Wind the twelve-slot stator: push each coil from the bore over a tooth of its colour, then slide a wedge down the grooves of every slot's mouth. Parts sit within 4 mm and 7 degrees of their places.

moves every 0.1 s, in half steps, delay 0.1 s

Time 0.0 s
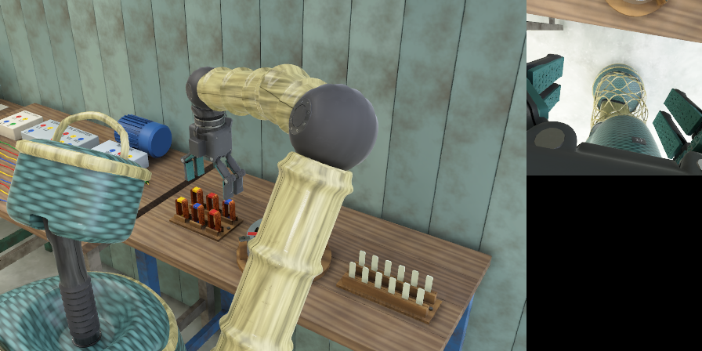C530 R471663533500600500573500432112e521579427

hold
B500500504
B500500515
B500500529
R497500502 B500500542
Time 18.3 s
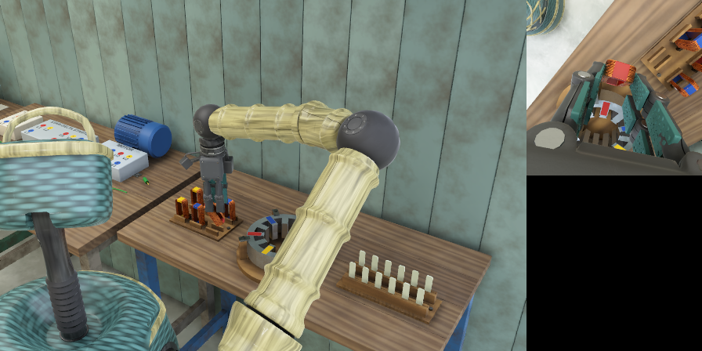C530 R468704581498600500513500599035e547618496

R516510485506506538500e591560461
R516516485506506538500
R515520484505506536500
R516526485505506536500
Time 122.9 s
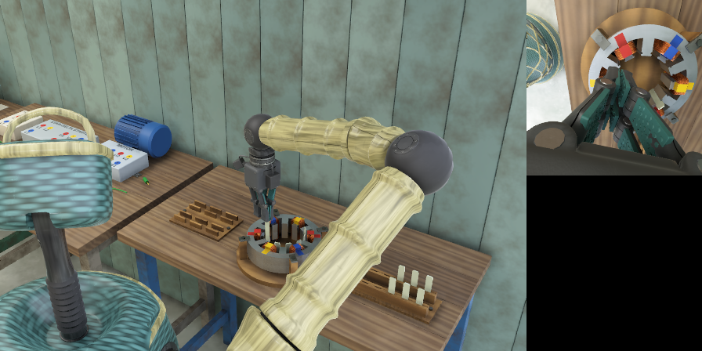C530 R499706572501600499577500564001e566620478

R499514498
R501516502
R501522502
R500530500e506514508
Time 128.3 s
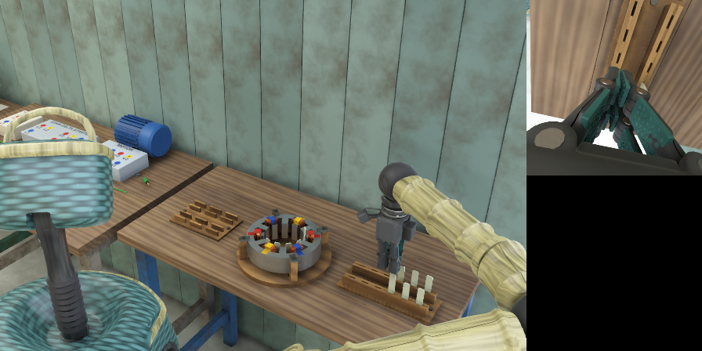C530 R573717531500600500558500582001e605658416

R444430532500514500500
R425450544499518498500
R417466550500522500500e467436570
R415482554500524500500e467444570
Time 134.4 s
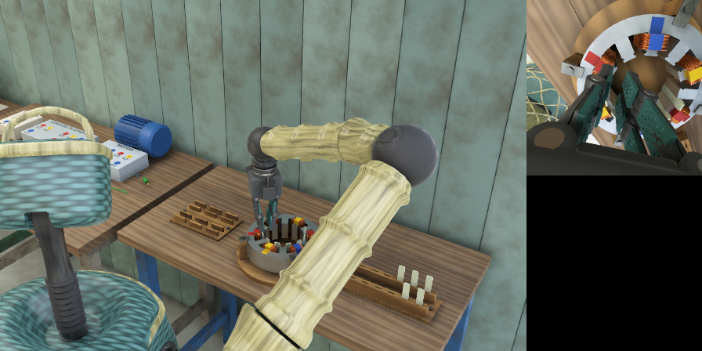C530 R502716577500600499598500522016e562619482

R596494461499476498500e567526432
R599498458499472498500e565528431
R599500458500472500500e563532430
R597500459500472500500e559534428
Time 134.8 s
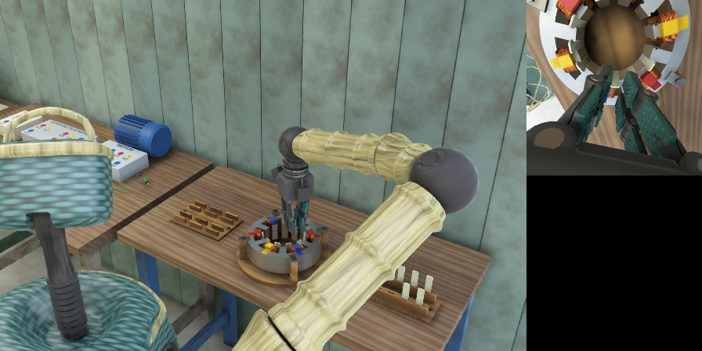C530 R522714568500600499592500539016e577625467

R597498459499470498500e553538430
R599498458499470498500e550540430
R599500458499470498500e547542430
R597500459499470498500e543542430
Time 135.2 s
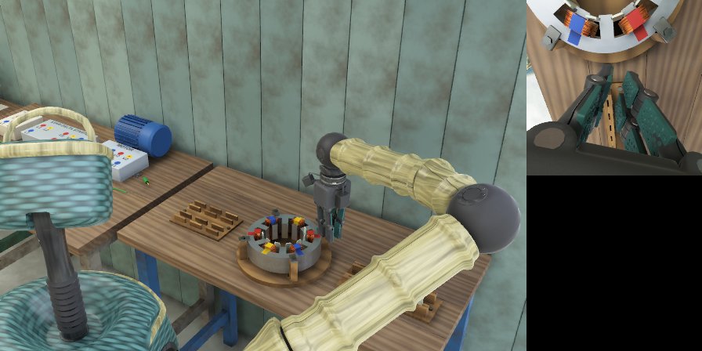C530 R544714559500600500581500559016e589633451

R597500459499472498500e538542431
R597500459500474500500e534544432
R594504459500478500500e530544437
R590516463499480498500e526546445
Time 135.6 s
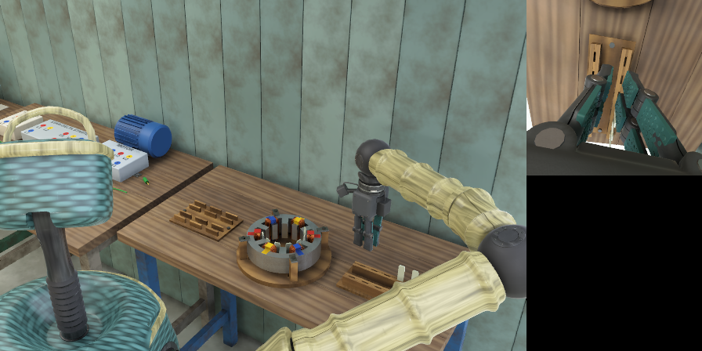C530 R566714550500600500566500575016e598643435

R570528473500486497500
R540542483500492497500
R515540494
R504530499
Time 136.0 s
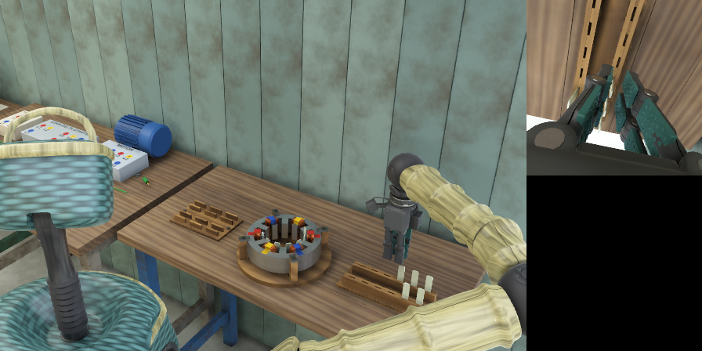C530 R581720543500600500557500582016e603652425

R500516500499500498500
R497506500
R497500500
hold
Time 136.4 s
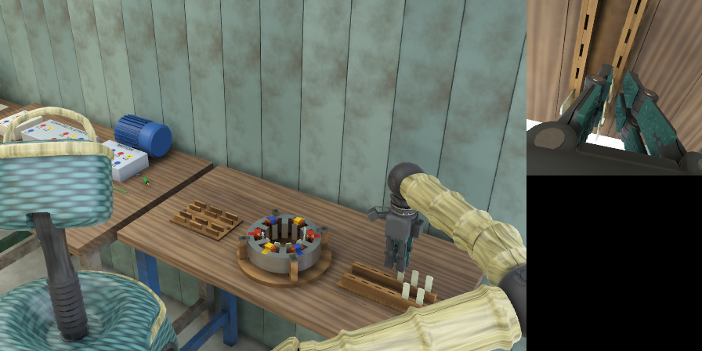C530 R581725543501600500557500582016e603653426

hold
R500498500500500500484
hold
R497500500
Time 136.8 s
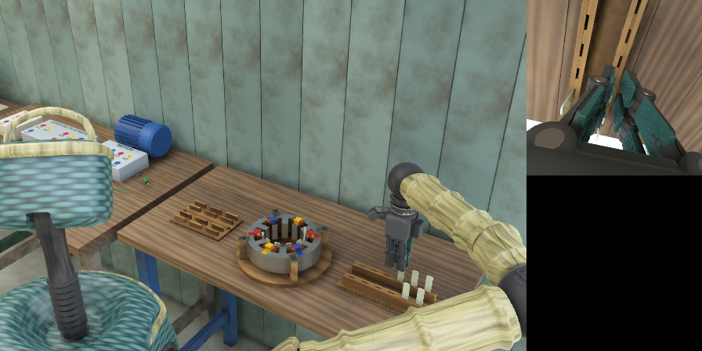C530 R582725543501600500557500582003e603653426

R497500500
R497494500
R498482501
R498460501
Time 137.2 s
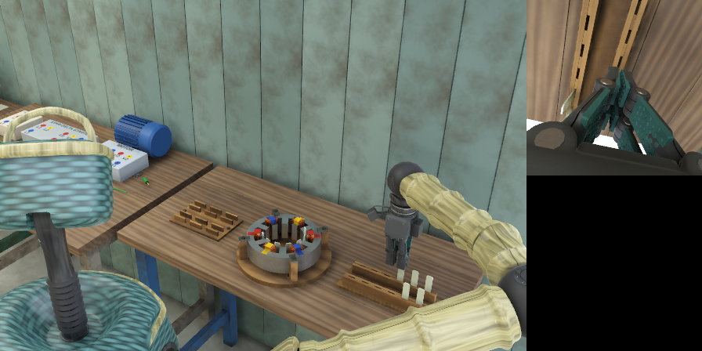C530 R581724543501600500557500582001e603653426

R496436501e496486498
R483424510500502500500e490474510
R463424528500506500500e480456530
R442438543499508498500e473446550
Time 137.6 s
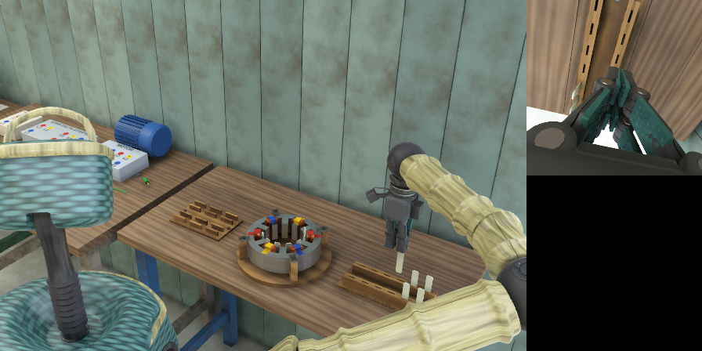C530 R579710545500600500558500581001e602649426

R428458554499508498500
R423472561500508500500
R423484561501508502500
R422492559501510502500e463466570
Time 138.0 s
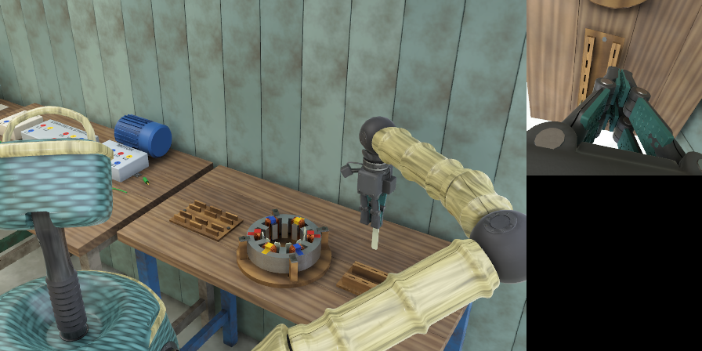C530 R564702557501600499563500578001e594637440

R421496562501510502500e460472573
R420500563500510500500e455472574
R419500561500510500500e453474573
R420500560502510499500e453476570
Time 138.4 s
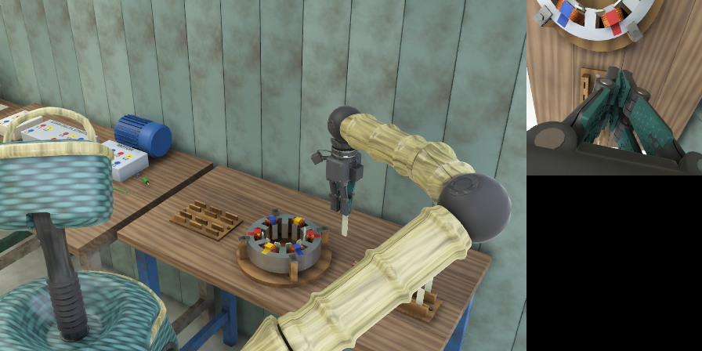C530 R547701571501600498569500572001e585629456

R421500562503510500500e450480570
R425500559501510502500e448482567
R428502554501508502500e450488563
R439506546502506499500e460494553
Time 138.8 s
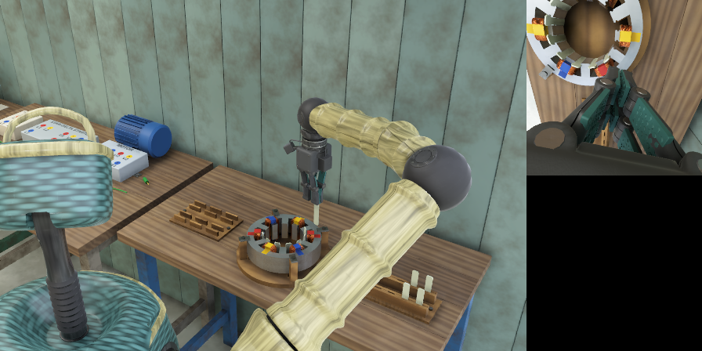C530 R530701584501600498574500567001e573624473

R455516534500506500500
R474522519
R490522507
R500512500
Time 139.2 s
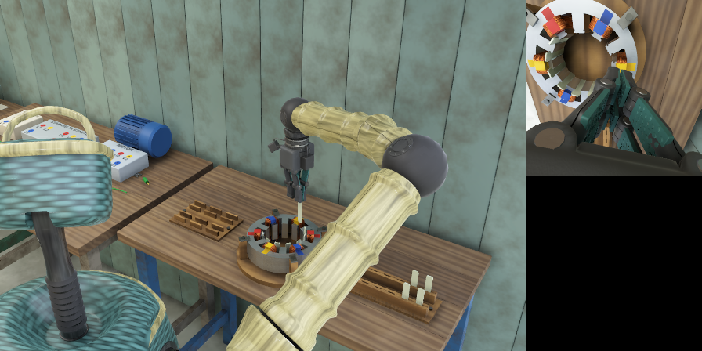C530 R521705591501600498576500564001e566624483

R502504499
hold
hold
hold
R499506498
